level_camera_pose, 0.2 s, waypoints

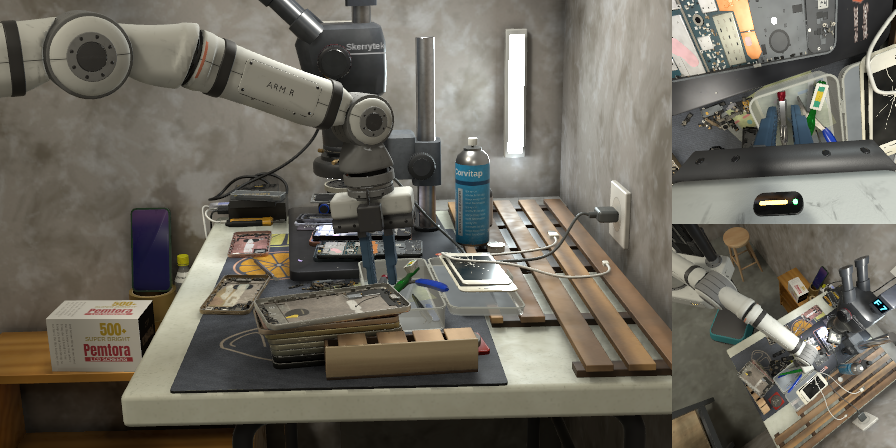R 49 430 1275, 10 99 -1, 98 -10 -15, 17. Camera 450, -1 27 96, 100 4 0
R512608569510599499598490485017

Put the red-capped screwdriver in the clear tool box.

R512602569
